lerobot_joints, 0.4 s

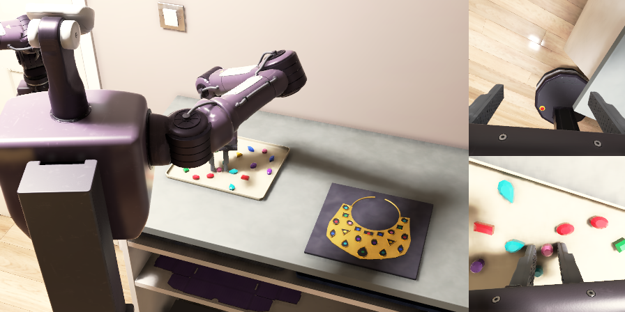R joints 96 46 -123 95 -61 1 139, 479 -263 21, 0 0 -100, 2 100 0, 27. L joints 123 39 -124 106 -72 21 153, 477 194 200, 0 0 -100, 0 -100 0, 110. Torso joints 783. Base. Camera -1090 -348 1320, 78 2 -63, 0 -100 -3
{"right_j1.pos": 96.1, "right_j2.pos": 46.3, "right_j3.pos": -123.5, "right_j4.pos": 95.4, "right_j5.pos": -60.7, "right_j6.pos": 1.3, "right_j7.pos": 139.1, "right_grip.pos": 24, "left_j1.pos": 122.9, "left_j2.pos": 39.0, "left_j3.pos": -123.6, "left_j4.pos": 106.1, "left_j5.pos": -71.9, "left_j6.pos": 20.7, "left_j7.pos": 153.0, "left_grip.pos": 100, "t1.pos": 783.1, "forward.pos": 0.0, "left.pos": 0.0, "turn_left.pos": 0.0}

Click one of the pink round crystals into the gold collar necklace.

{"right_j1.pos": 96.1, "right_j2.pos": 46.3, "right_j3.pos": -123.4, "right_j4.pos": 95.2, "right_j5.pos": -60.7, "right_j6.pos": 1.4, "right_j7.pos": 139.1, "right_grip.pos": 0, "left_j1.pos": 122.9, "left_j2.pos": 39.0, "left_j3.pos": -123.6, "left_j4.pos": 106.1, "left_j5.pos": -71.9, "left_j6.pos": 20.7, "left_j7.pos": 153.0, "left_grip.pos": 100, "t1.pos": 783.1, "forward.pos": 0.0, "left.pos": 0.0, "turn_left.pos": 0.0}
